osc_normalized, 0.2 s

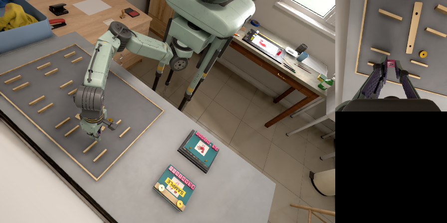R 814 1 875, 1 -1 -100, -95 -31 0, 18. Base. Camera 990 278 1554, -58 -14 -80, -56 79 26

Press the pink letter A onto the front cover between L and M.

[-0.189, 0.241, -0.001, -0.005, 0.002, 0.396, 1.00, 0.000, 0.000, 0.000]
